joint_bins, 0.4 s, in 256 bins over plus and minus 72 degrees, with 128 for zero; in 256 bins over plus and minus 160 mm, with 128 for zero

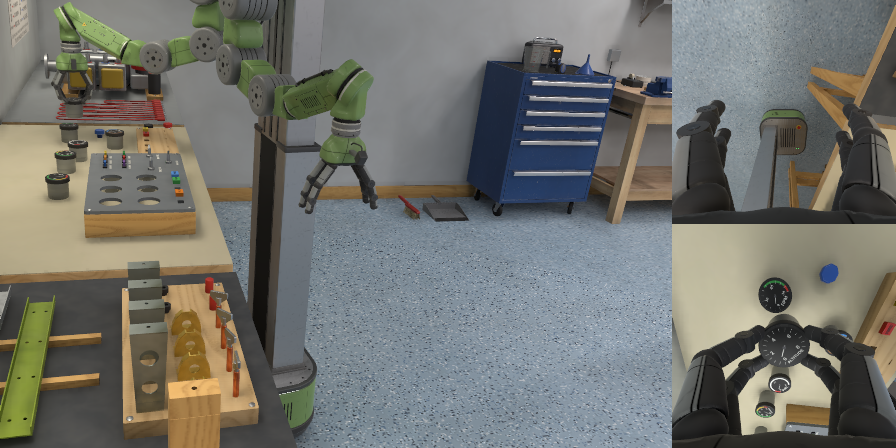R joints 36 -6 65 54 121 146 -97, 440 -457 153, 0 -1 -100, -100 -5 0, 40, tips 20 -27 145, 18 29 146, -18 27 146, -18 -26 145. L joints 100 -7 71 49 60 -148 138, 4 632 169, 0 0 -100, 100 -3 0, 126, tips 18 74 147, 18 -74 147, -18 -74 147, -18 74 147. Torso joints 820. Base. Camera 599 1803 647, -42 -83 -37, -90 42 9

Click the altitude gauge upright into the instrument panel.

107 112 135 140 123 134 137 50 128 128 128 129 127 127 129 128 128 129 128 128 128 128 128 128 128 128 128 255 128 128 128 128 128 128 128 128 128 128 128 128 128 128 128 128
